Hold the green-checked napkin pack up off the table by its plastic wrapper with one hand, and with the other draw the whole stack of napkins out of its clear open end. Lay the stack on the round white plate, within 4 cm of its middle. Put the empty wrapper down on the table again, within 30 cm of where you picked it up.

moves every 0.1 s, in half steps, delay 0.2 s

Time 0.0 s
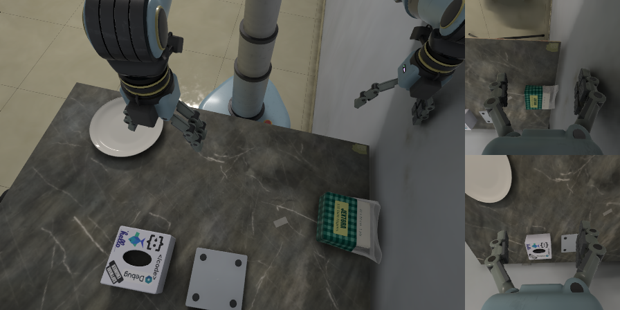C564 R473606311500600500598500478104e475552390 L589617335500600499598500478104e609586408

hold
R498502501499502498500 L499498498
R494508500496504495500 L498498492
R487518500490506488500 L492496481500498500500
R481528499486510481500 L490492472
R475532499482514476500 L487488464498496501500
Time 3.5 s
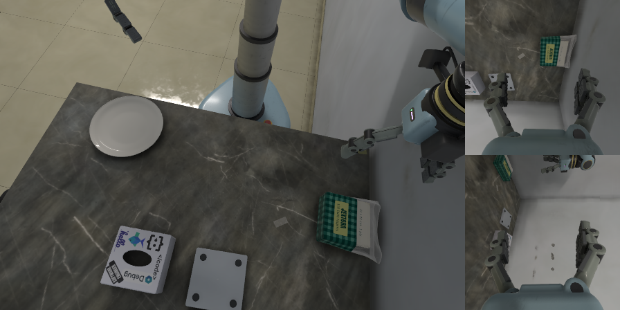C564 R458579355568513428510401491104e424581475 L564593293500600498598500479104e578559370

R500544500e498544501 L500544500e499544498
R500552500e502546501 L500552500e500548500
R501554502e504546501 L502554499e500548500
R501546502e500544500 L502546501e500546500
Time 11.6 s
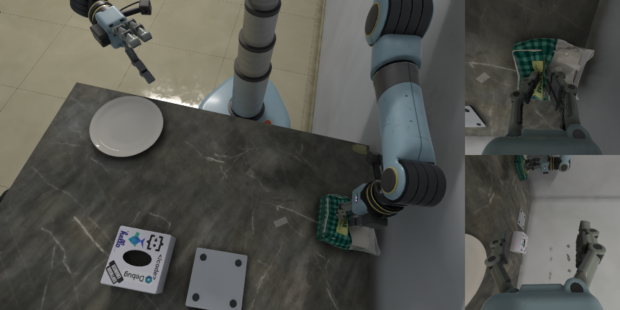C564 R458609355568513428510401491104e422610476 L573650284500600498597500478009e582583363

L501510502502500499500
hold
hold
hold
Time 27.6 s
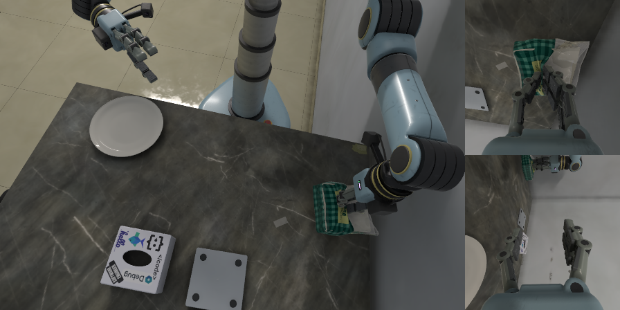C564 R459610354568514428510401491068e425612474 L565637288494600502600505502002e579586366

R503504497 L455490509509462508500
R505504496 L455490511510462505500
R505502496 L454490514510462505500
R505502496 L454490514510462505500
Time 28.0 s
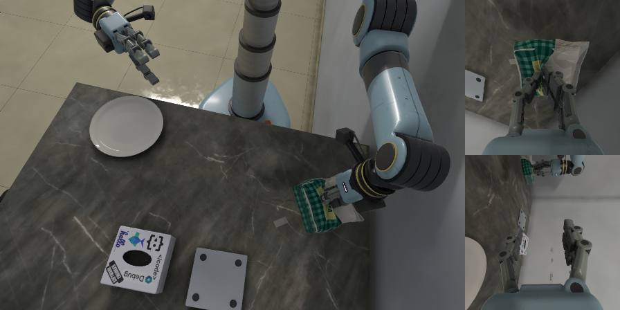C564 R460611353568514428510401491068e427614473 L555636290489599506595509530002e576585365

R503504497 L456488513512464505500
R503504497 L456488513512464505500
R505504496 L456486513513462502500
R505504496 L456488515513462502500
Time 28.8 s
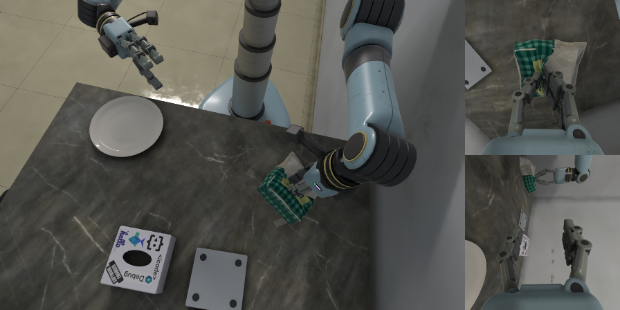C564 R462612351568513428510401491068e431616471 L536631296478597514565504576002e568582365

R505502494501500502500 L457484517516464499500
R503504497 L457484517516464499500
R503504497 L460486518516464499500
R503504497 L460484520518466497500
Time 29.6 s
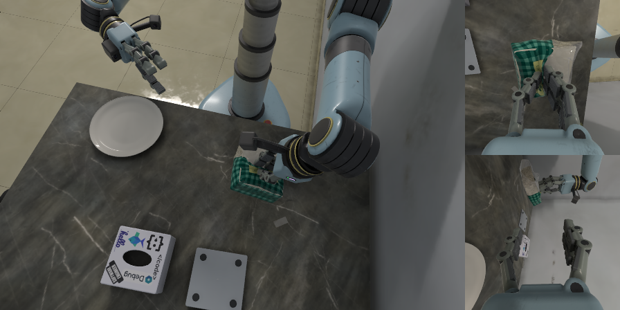C564 R463614349568514428511401491068e434618468 L518625303470593523519482597002e560579366

R503504497 L461482522519466494500
R503502497 L461480522521466494500
R505502496 L463482523521466494500
R505502496 L463480523521468492500
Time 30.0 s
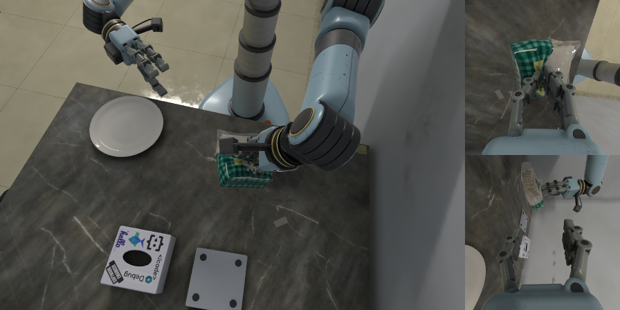C564 R464615348568514428511401491068e436618467 L510622308467590528494469595002e556577366

R505504496 L463480523521468492500
R503504497 L463480523521468492500
R503504497 L464482525520468490500
R505502496 L466480525522470489500
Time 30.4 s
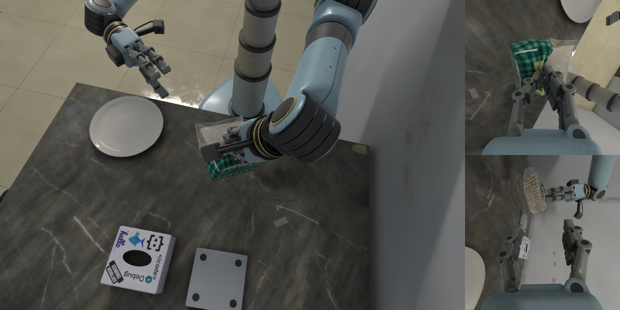C564 R465616347568514428511401491068e437619466 L502618313465588533470456585002e553575367

R505502496 L468480524520472490500
R505502496 L471482521518474490500
L478488517513480494500
L488490510510488497500
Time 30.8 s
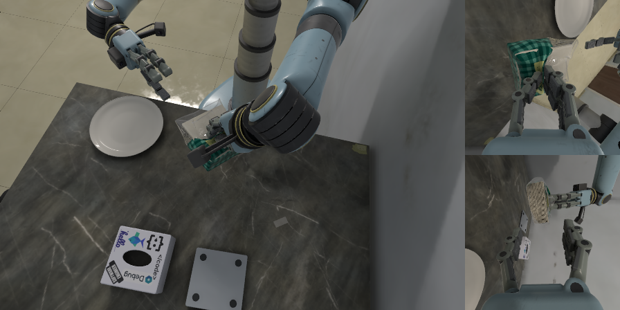C564 R466616346568514428511401491068e439620465 L495614318464585538450448569002e549573368

R500500500 L495496504
hold
hold
hold
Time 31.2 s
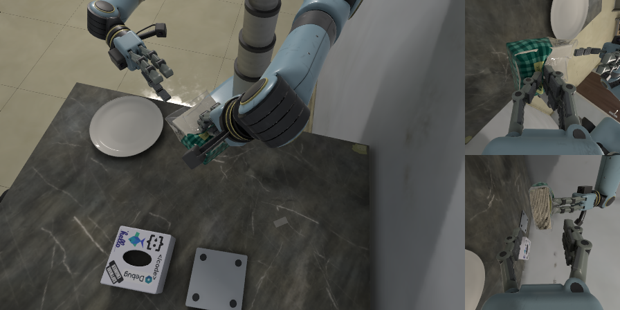C564 R466617346568514428511401491068e439620465 L492613319463584540444445562002e548572368

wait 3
R507502496498500501496
R516506491496498499500
R528514483494498500500
R536520475492498500500
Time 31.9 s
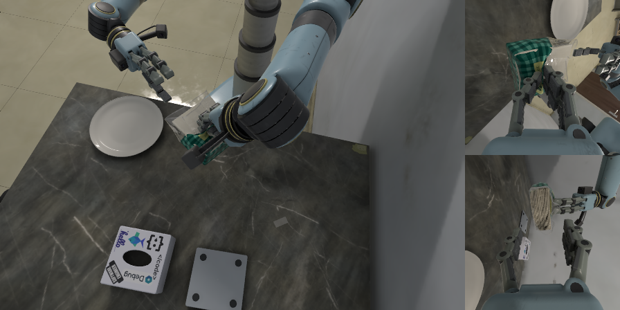C564 R468617345568513428511401492064e441621464 L492613319463584540444445562002e548572368

R541518471494498500500
R539514470496498499500
R533508471 L501498502
R528504475498500501500
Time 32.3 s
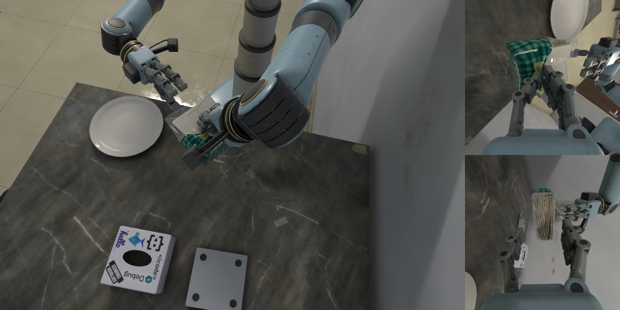C564 R476621339569509429510401497064e452623458 L492613319463584540444445562002e548572368

R524502476
R524504476
R524502476
R524502476
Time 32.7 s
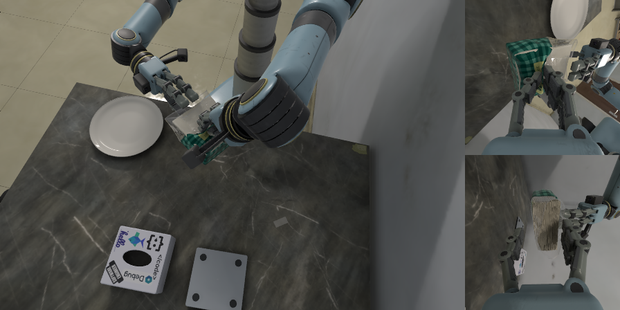C564 R481622333570509429511401498064e458624452 L492613319463584540444445562002e548572368

R522500477
R521502479
R515502487
R508500493
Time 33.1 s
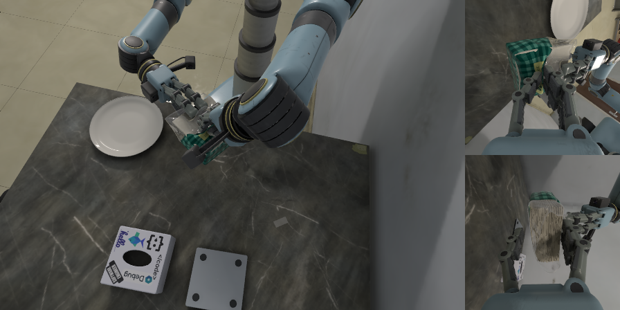C564 R486623329570509429510401498064e463624447 L492613319463584540444445562002e548572368

R503500497
hold
hold
hold
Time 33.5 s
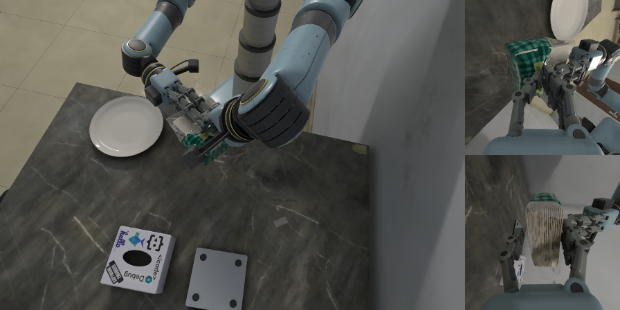C564 R487623327569509429511401498064e465623446 L492613319463584540444445562002e548572368

R501494502500500500463 L501498502499498498500
R502492499
R504492499 L500500500500500500500
R504492499
R502494499
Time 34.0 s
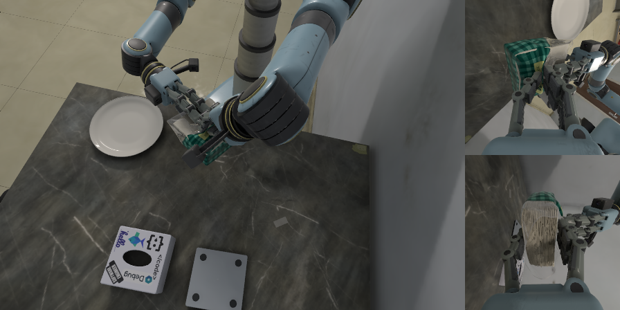C564 R487622327569509429511401498041e465623446 L493613319463584540443446562002e548573368

L501498502
hold
hold
hold
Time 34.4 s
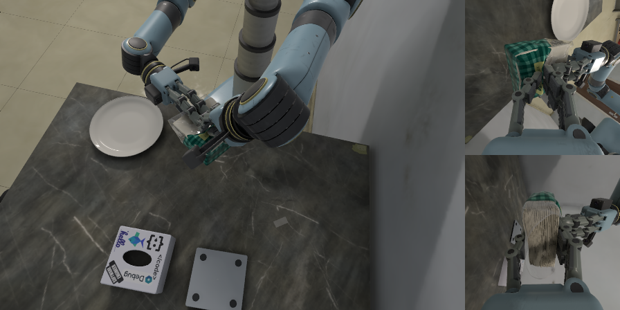C564 R488621327569509429511401498035e465623446 L493613319463584540443446562002e548572368

hold
R500498500500500500490
R502496501
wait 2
R500500500
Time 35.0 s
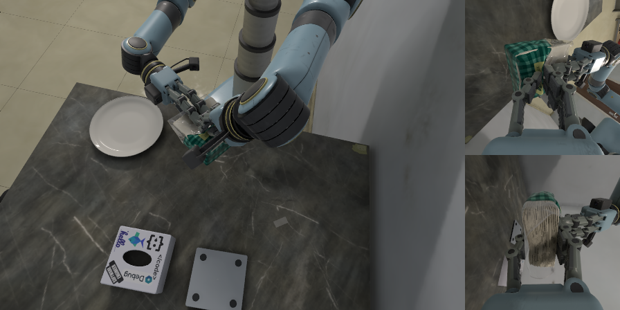C564 R488621327569509429511401497033e465623446 L493613319463584540443446562002e548572368

hold
R500498500
hold
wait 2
R499498502
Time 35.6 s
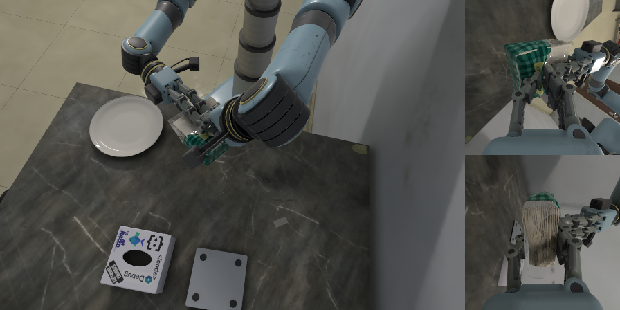C564 R488621327569509429511401497033e465623446 L493613319463584540443446562002e548572368

R495498506 L502500499
R491498511 L505498496
R486496517 L508498493
R481496520 L510498491
R480496523 L513498488
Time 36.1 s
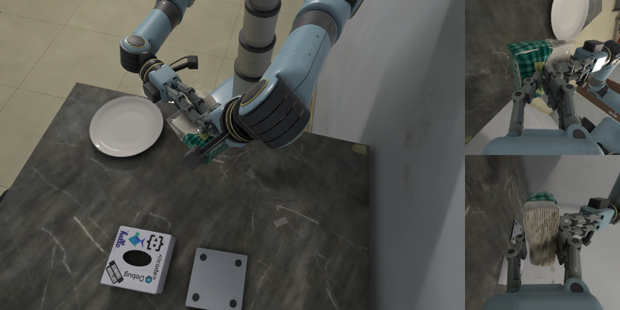C564 R486620329569509429511401498033e463624447 L493613319463584540444445562002e549572368

R478496523 L514496485
R480498523 L514496485
R483500520500500500504 L511496488
R487500514
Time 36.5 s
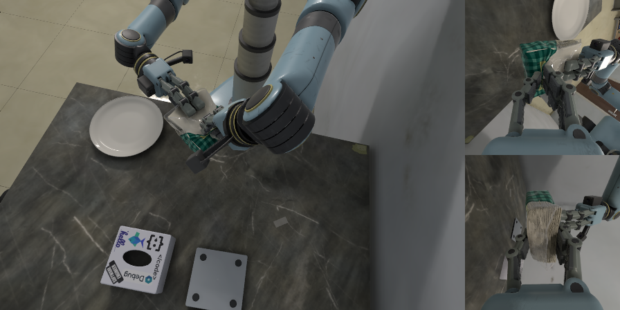C564 R483620332569509429511401497033e460624451 L494613318463583541444445562003e550570366

R491500511 L509496489
R494502508500500500490
R494502508
R500498500 L500498500500500500500
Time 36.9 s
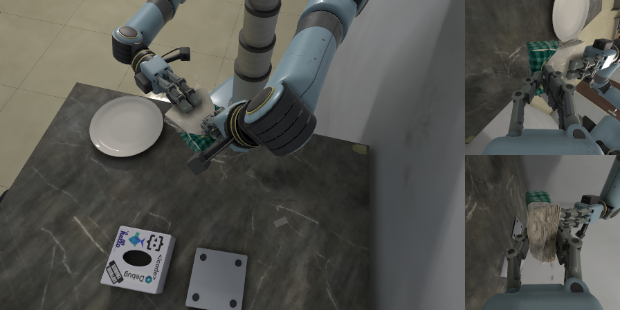C564 R482619333569509428511401497033e459624452 L494613317463583541444444562003e550570366

hold
R499500502500500500505
hold
R497500505500500500490
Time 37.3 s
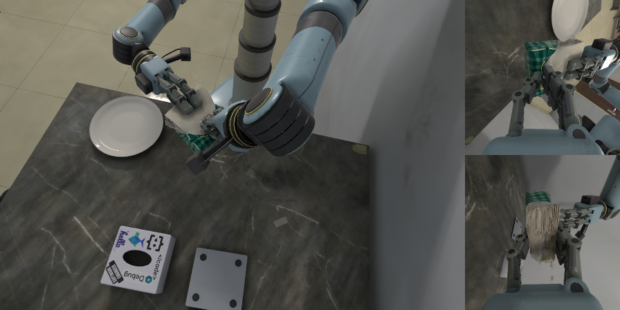C564 R482619332569510428511401497034e459624451 L494613318462583542445444561003e550570366

R497500505500500500493
hold
hold
hold
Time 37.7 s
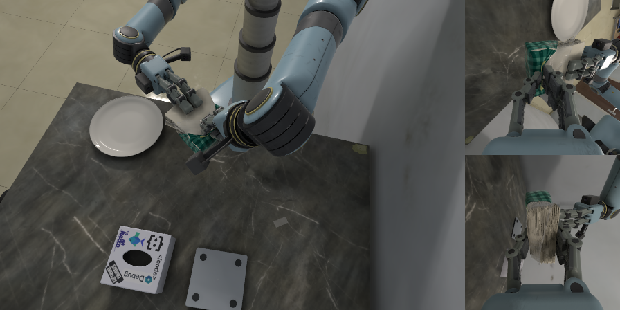C564 R482619333569510428511401497034e459624451 L494613318462583542445444561003e550570366

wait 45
R497500505500500500490
hold
R497500503500500500492
hold
hold
hold
hold
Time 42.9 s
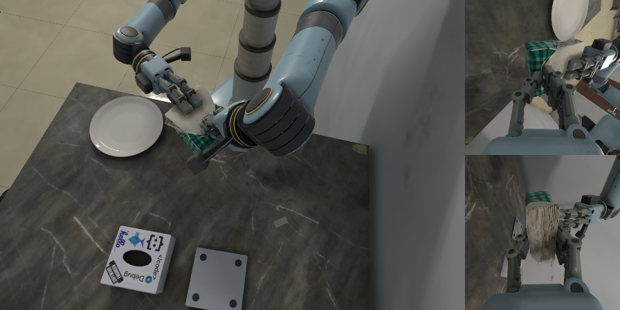C564 R482619333569510428511401497033e459624451 L494613318462583542445444561003e550570366

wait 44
R494500508
R489500514
R486500517
R485498519 L505498496
R483498520
R481500520
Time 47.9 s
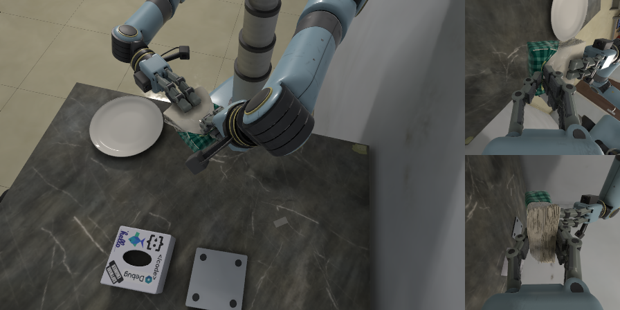C564 R481619334569510428511401497033e457624453 L494614318462583542445444561003e549570366

R479500521
R480500523
hold
hold
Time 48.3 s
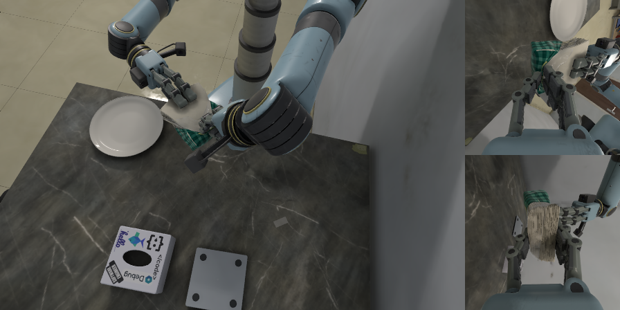C564 R478618337569510428511401497033e454624456 L493614319462582543445443561003e549570366

hold
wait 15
R491500511
R485500519
R477500528
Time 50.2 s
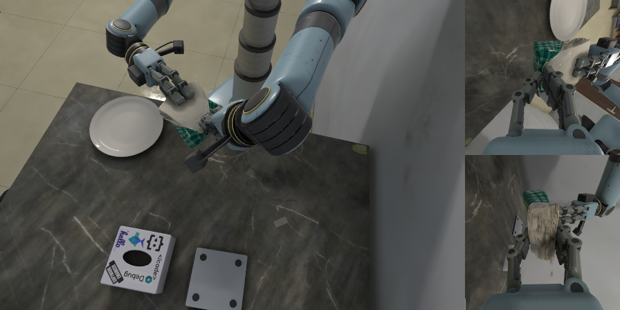C564 R477618337569509428511401497033e454623456 L493614319462582543445443561003e549570366

R472500531
R470498532
R478496523
R484496517
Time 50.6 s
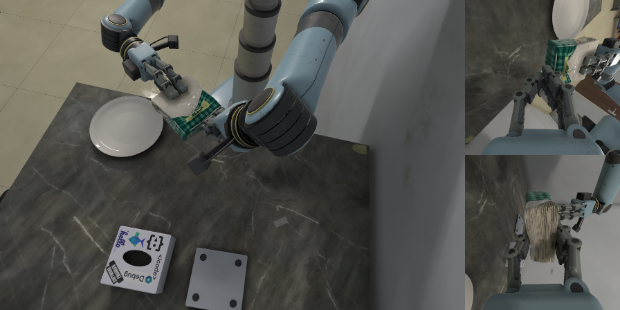C564 R473618343569510428511401497032e447622462 L494613317462583541444444562000e550570366

hold
hold
hold
hold
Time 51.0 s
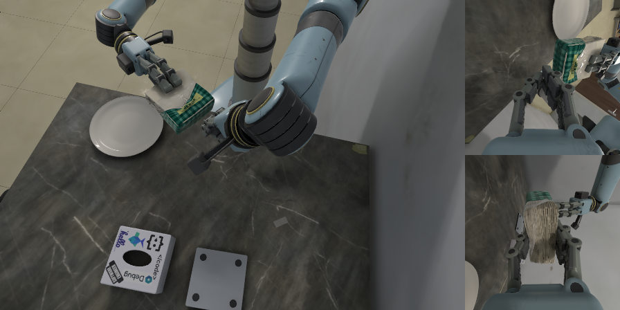C564 R470618345569510428511401497032e444622464 L494613318463583541444444562000e550570366

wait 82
R500500500500498500500 L501502504503500503540
R500502500500496500500 L502506506505498509540
R501506496499492498500 L503516510511496516540
R502508493499488496500 L504522513514494521540
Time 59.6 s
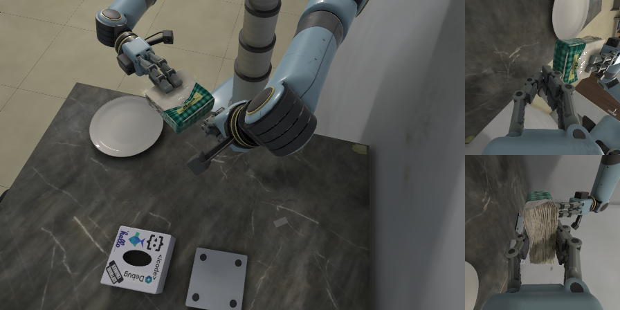C564 R470618345570510429511401497032e444621463 L494614318461582542445443561001e551571366

R502508491499486496500 L506524515518492526540
R502508491498486499500 L506524515519490530539
R503508491498486499500 L508522514519490530500
R503510491499486496500 L508520514519488528500
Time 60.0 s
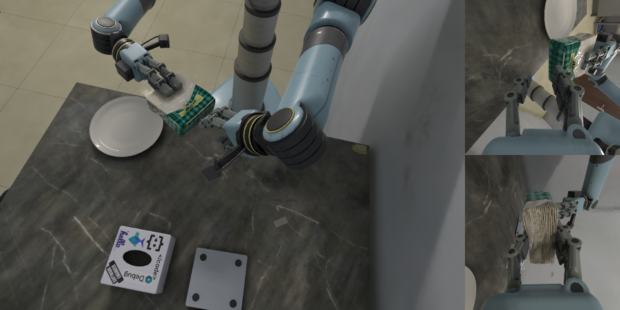C564 R471620343576508435509400498032e444621458 L495618320447570548453429551053e556578367

R502510491499486496500 L510518512519488528500
R502508491499486498500 L512516511519488528500
R502508491499486498500 L509512510519486528500
R502510491499486496500 L509512510519484528500
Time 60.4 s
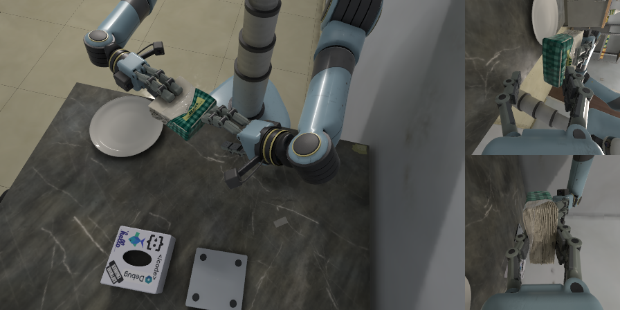C564 R471622341582505443507400501032e443620450 L497623323430550551465414537070e563586369

R502510491499484496500 L507510508519484528500
R502508491499484498500 L509508508519484528500
R502510491499486498500 L508508506518482526500
R502510491498486499500 L508508506518482526500
